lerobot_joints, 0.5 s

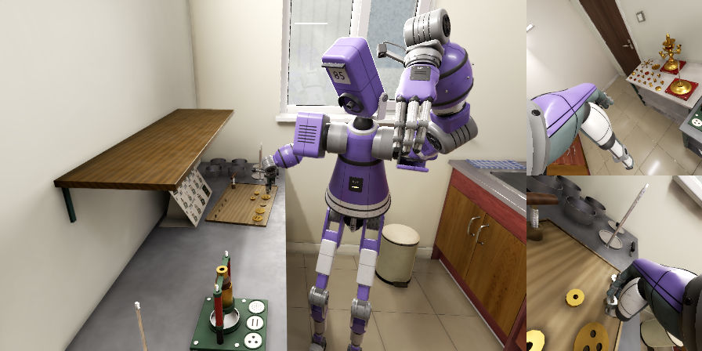R joints -53 -1 59 106 24 -77 113, -259 -500 35, -2 -1 -100, -96 -26 2, 16, tips 15 29 124, 24 59 126, 7 60 125, -10 42 57. L joints 131 12 -42 54 48 -112 26, 586 121 620, 0 0 -100, -100 0 0, 96, tips 15 12 123, 21 -106 124, 4 -106 125, -13 -107 122. Torso joints 473. Base. Camera 1240 104 783, -85 -36 -38, -39 92 0
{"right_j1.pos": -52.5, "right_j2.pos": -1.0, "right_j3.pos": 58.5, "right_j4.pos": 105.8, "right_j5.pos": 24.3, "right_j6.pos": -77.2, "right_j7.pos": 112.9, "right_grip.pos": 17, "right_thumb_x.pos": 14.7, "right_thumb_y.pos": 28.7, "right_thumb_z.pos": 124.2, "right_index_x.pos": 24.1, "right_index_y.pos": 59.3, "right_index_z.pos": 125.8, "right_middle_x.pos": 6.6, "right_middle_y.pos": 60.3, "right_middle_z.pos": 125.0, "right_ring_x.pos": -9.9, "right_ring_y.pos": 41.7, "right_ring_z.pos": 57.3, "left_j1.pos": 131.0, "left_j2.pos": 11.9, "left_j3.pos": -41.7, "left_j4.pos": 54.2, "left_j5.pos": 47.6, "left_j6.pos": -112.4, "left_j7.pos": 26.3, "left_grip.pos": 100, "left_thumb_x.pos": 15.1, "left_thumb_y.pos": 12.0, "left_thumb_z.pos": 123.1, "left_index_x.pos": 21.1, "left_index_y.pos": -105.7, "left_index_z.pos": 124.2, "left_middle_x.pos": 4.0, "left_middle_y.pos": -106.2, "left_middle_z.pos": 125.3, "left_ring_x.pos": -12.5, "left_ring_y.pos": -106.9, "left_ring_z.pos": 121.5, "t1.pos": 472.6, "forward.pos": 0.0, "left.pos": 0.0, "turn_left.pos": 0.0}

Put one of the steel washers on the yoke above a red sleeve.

{"right_j1.pos": -52.4, "right_j2.pos": 4.5, "right_j3.pos": 57.0, "right_j4.pos": 120.0, "right_j5.pos": 22.2, "right_j6.pos": -87.7, "right_j7.pos": 115.7, "right_grip.pos": 2, "right_thumb_x.pos": 16.2, "right_thumb_y.pos": 38.7, "right_thumb_z.pos": 121.5, "right_index_x.pos": 22.6, "right_index_y.pos": 53.8, "right_index_z.pos": 124.0, "right_middle_x.pos": 6.4, "right_middle_y.pos": 56.5, "right_middle_z.pos": 123.3, "right_ring_x.pos": -9.9, "right_ring_y.pos": 42.6, "right_ring_z.pos": 55.5, "left_j1.pos": 131.6, "left_j2.pos": 11.8, "left_j3.pos": -41.7, "left_j4.pos": 53.9, "left_j5.pos": 47.6, "left_j6.pos": -112.6, "left_j7.pos": 26.2, "left_grip.pos": 100, "left_thumb_x.pos": 15.1, "left_thumb_y.pos": 12.0, "left_thumb_z.pos": 123.1, "left_index_x.pos": 21.1, "left_index_y.pos": -105.7, "left_index_z.pos": 124.2, "left_middle_x.pos": 4.0, "left_middle_y.pos": -106.2, "left_middle_z.pos": 125.3, "left_ring_x.pos": -12.5, "left_ring_y.pos": -106.9, "left_ring_z.pos": 121.5, "t1.pos": 470.8, "forward.pos": 0.0, "left.pos": 0.0, "turn_left.pos": 0.0}
